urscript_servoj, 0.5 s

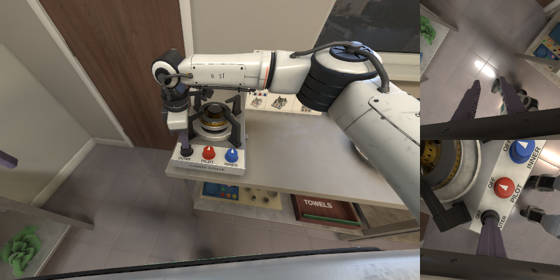R joints 97 0 -97 73 -82 85 -20, 467 60 106, 0 0 -100, -100 -4 0, 0. L joints 113 89 -87 112 101 -114 -121, 329 449 229, 0 0 -100, 54 -84 0, 44. Torso joints 388. Base. Camera 146 -6 494, 65 -5 -76, -7 -100 0
servoj([1.6846, -0.0027, -1.6907, 1.2760, -1.4277, 1.4865, -0.3455]) # right
rq_move(255) # right
servoj([1.9660, 1.5472, -1.5168, 1.9550, 1.7611, -1.9811, -2.1186]) # left
rq_move(168) # left
set_torso([0.388])
set_base([0.000, 0.000, 0.0000])

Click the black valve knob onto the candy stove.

servoj([1.6534, -0.0105, -1.7116, 1.2616, -1.4461, 1.4612, -0.3529]) # right
servoj([1.9635, 1.5399, -1.5189, 1.9442, 1.7593, -1.9801, -2.1223]) # left
set_torso([0.387])
set_base([0.000, 0.000, 0.0004])
